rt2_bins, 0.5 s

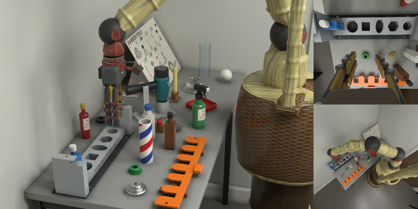R 454 515 202, 1 1 -100, 21 -98 -1, 52. Camera -294 1675 874, 42 -81 -42, -89 -45 -2

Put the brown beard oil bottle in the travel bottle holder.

0 87 44 132 127 128 136 154
